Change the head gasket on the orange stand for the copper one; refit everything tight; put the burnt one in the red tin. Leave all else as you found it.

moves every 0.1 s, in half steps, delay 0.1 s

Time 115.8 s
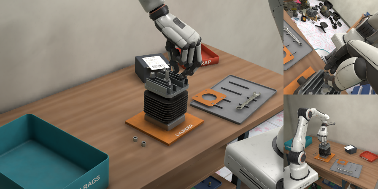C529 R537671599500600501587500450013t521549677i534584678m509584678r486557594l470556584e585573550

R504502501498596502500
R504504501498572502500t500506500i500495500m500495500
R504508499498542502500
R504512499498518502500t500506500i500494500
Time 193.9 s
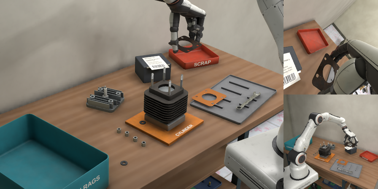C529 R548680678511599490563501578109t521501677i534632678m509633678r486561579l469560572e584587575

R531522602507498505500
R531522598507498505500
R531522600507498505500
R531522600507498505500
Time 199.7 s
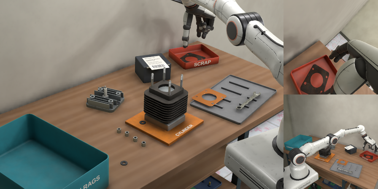C529 R562699732500600500558500581117t521497676i533635678m509636678r486557594l470556585e586637606

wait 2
Ri500501500m500498500
Rt501497501i497504501m499480497
Rt501493501i493509500m498445474
Rt501489500i491510499m499436448
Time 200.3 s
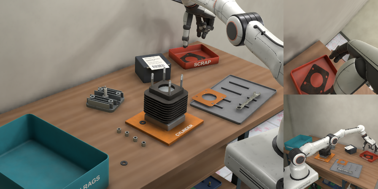C529 R562699732500600500559500581114t521495677i532639679m509623676r486557594l470556585e586637606

Rt500491498i491508497m501450440
Rm502479459
Ri497503499m501494482
Rm500499491
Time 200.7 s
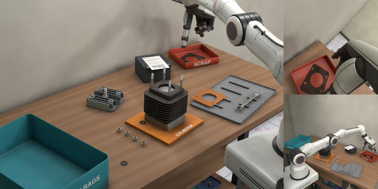C529 R562699732500600500559500581096t522485675i522644678m509562616r486557594l470556585e586637606

Rm500500493
hold
hold
hold
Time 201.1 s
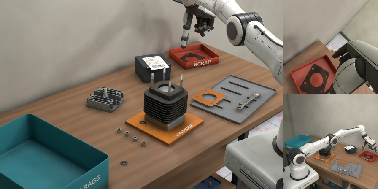C529 R562699732500600500559500581099t522484675i521648676m509562605r486557594l470556585e586637606

hold
R501498494500498500500
R502498488500494500500t500509502i500491502
R503494481502490500500t500514502i500485502
R504494473502486500500t500517501i500483501
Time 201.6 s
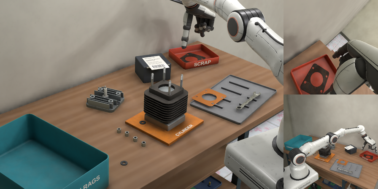C529 R562699731500600500556500583092t522489676i521643678m509561605r486557594l470556585e588625604

R502496463500480500500t500512500i500488500
R503496455500476502500t500510500i500489500
R504494453500476502500t500512500i500488500
R504496451500476500500t500513500i500488500
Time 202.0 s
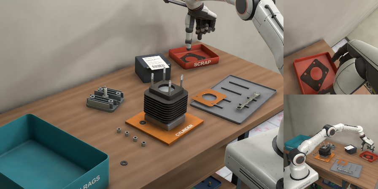C529 R562698724500600500544500590069t522504677i521627678m509561605r486557594l470556585e590610598

R502498449498474500500t500511500i500489497
R502498449498474500500t500509498i500488488
R504496449500474500500t500509492i501488481
R504496449500474500500t500510485i502489482
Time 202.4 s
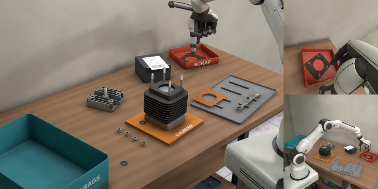C529 R562698713500600500526500597046t522518676i522610674m509561605r486557594l470556585e594596590

R504496451498474500500t500507485i502490490
R504498449498474502500t500503491i502490497
R504496449498474502500t502506492i501494500
R504496449498474500500t502511494i500496500
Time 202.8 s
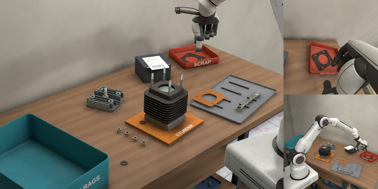C529 R563698701500600501503499600027t522529660i524594657m509561605r486557594l470556585e600584581

R502496449498474500500t502511495i500498500
R501498447498474500500t499498502i500497499
R503498447498474500500t500504498i502490496m500500497r500501497l500500497
R503498447498474500500t500503500i500499500m500501501r499500500l500499500
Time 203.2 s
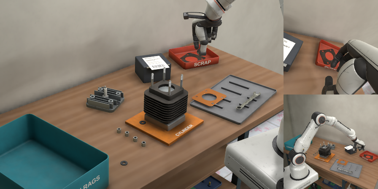C529 R563697691500600501486499599017t524539655i524592657m509561605r486557594l470556585e602579575

R503496447498474500500t501508496i500496498m500501499r500500499l500500499
R501496447498474500500t501502500i499505502m500501502r500500502l500500502
R501498445498474500500m500500501r500500501
R501498447498476502500
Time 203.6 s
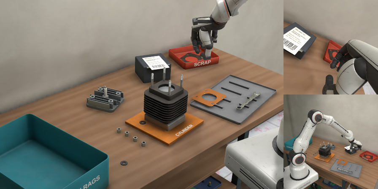C529 R563697678501600501464499593011t524543654i525589656m509562604r486557593l469556584e607573567

R501498447496474503500
R501496447496474501500l501500500
R501496445498474500500
R503496443498472500500
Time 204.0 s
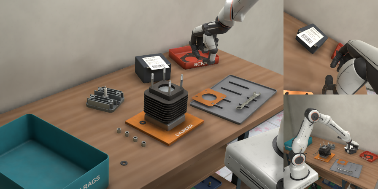C529 R564697667501600501447500585013t524542655i525592656m509562605r486557594l470556585e610570561

R503498445498474502500
R501500445498474502500
R500506451498476502500
R502514461496482501500
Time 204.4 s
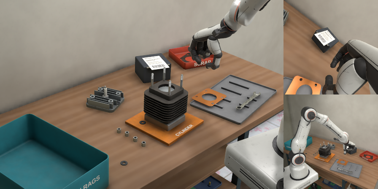C529 R564696656501600501434499575013t524542655i525592656m509562605r486557594l470556585e612568556

R502526473496488501500
R501536482498492500500
R500544490
R501546496
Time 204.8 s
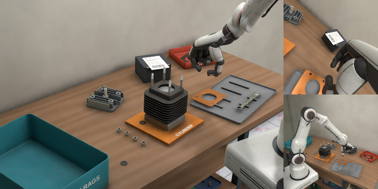C529 R564702650500600500426500568013t524542655i525592656m509562605r486557594l470556585e612568557

R500542500
R500534500
R500520498
R502512498
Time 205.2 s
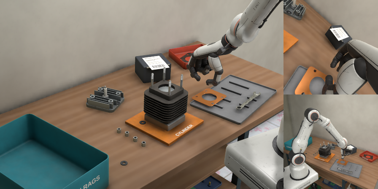C529 R564712650500600500426501567013t524542655i525592656m509562605r486557594l470556585e610571564

hold
hold
hold
R502504498502498502500
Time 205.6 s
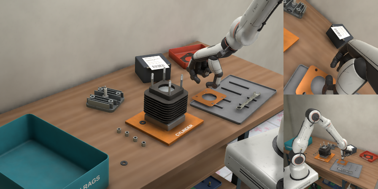C529 R564713650500600500426500567013t524542655i525592656m509562605r486557594l470556585e610572565

R500512498503498504500
R499522496503498506500
R499528496505498505500
R501528496505500503500
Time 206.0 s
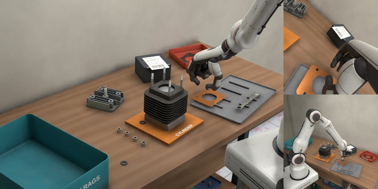C529 R564716649498600501425498566013t524542655i525592656m509562605r486557594l470556585e610573567

R502522498
R500518498500500502500
R500516498t500503500i500497500
R502510498t500505500i501495500
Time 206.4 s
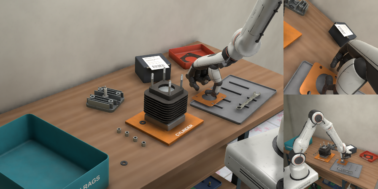C529 R564721649496600503425495566013t524542655i525592656m509562605r486557594l470556585e609575570

R502506498
Rt500503500i501495500
Rt500502500i500495500
Rt500502500i500495500
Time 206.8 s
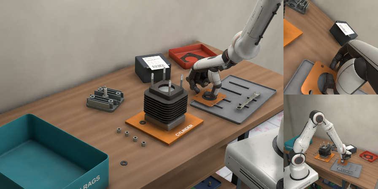C529 R564723649496600503425495566006t525546655i526587657m509562605r486557594l470556585e609576572

Rt500503500i499500500
Rt500503500
Rt500504500i500502500
Rt500500499i500498499
